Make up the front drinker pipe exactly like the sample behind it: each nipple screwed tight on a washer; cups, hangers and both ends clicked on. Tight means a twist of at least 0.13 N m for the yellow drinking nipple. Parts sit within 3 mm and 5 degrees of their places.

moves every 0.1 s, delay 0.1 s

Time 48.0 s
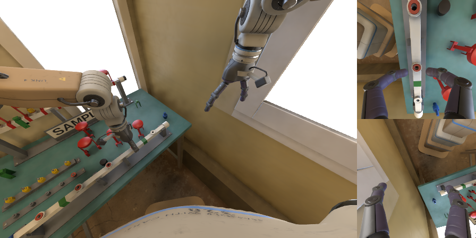C549 R540568329499600500406499465126t500426646i500574647e581486291 L442617316499600501427499569033t500525631i500475631e401525290

L451485480499490499500
L447490479500489500500t500499500e455492471
L445495478500488500500
L447500478499488500500
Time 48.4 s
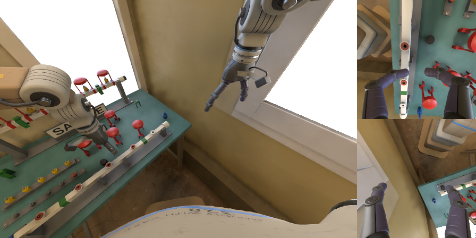C549 R540568329499600500406500465126t500426646i500574647e581486291 L421613308500600501417500556029t500523630i500477631e382522278

L448507479499488500500
L449514480500488501500
L449520480500488501500
L452523480500488501500
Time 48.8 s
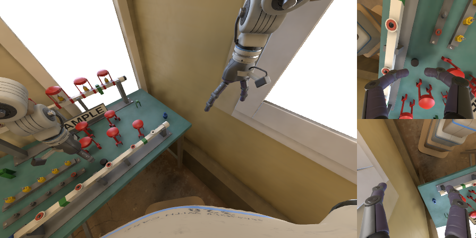C549 R540568329499600500406500465126t500426646i500574647e581486291 L402618301500600500410500543029t500523630i500477631e370525267

L455523481500489501500
L460522483500490501500e487511477
L470521488500492501500
L481519492500495501500
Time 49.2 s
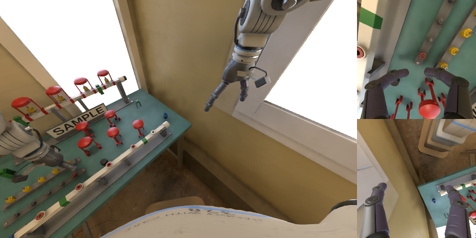C549 R540568329500600500406500465126t500426646i500574647e582487291 L384628295500600500404500529029t500523630i500477631e362532254

L491515496
L498511498
L501507499e500509502
L501503499
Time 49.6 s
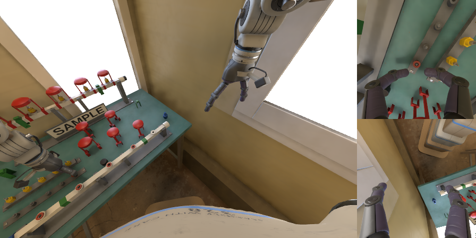C549 R540568329499600500406500465126t500426646i500574647e581486291 L380635293500600500403500526029t500523630i500477631e361536252

hold
hold
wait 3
L502498499
L503498500
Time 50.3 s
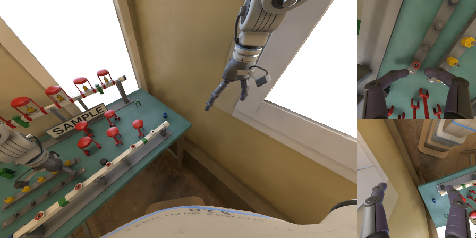C549 R540567329500600500406500465126t500426646i500574647e581486291 L380635293500600500403500526029t500523630i500477631e361536252

hold
hold
hold
L501506499
